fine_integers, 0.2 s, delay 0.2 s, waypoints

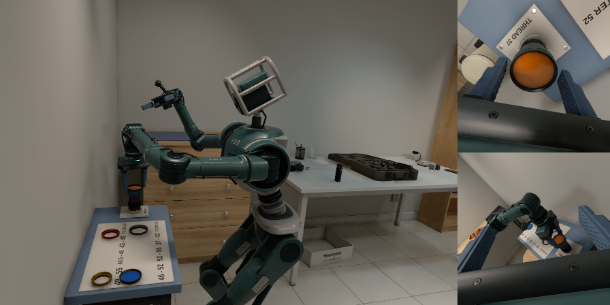R 436 -227 401, 42 90 -14, 81 -44 -39, 110. L 496 34 107, -1 1 -100, 79 61 0, 67. Base. Camera 369 1180 524, -19 -95 -23, -98 18 7
43636,-22710,40058,-17379,-6631,-11616,11000,49648,3358,10714,-13813,-28110,-77,6721,0,0,0

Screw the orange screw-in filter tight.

43649,-22709,40055,-17373,-6637,-11624,11000,49609,3385,10758,7,-31365,-114,6721,21,-27,2
